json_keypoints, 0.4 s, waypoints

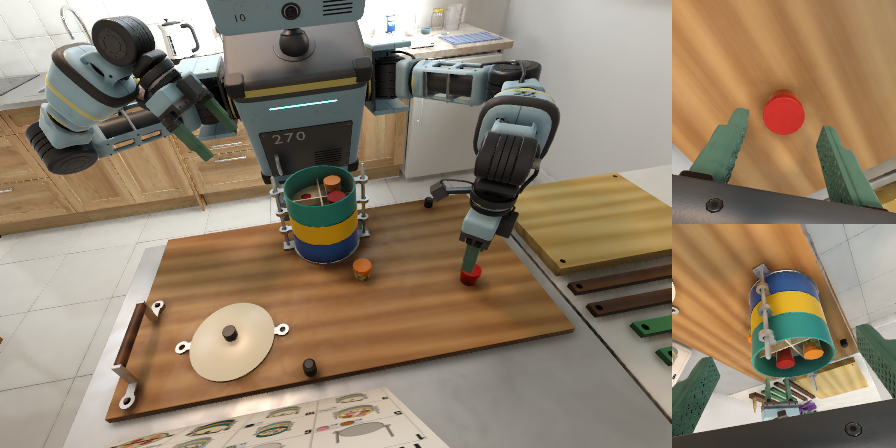R 351 -184 1139, 16 50 -85, -95 30 0, 110. L 601 265 949, 0 0 -100, -71 71 0, 56. Base. Camera 973 -30 1410, -75 8 -66, 16 98 -7
{"right": {"points": [332.4, -243.3, 1241.3, 413.4, -203.4, 1138.9, 289.6, -164.0, 1138.8]}, "left": {"points": [600.9, 265.3, 1069.2, 574.1, 291.6, 949.1, 627.3, 238.0, 949.3]}, "base": [0.0, 0.0, 0.000]}

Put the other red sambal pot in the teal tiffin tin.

{"right": {"points": [332.5, -243.2, 1241.2, 413.5, -203.3, 1138.9, 289.7, -163.9, 1138.7]}, "left": {"points": [600.5, 265.1, 1025.8, 573.4, 291.1, 905.8, 627.1, 238.0, 905.9]}}
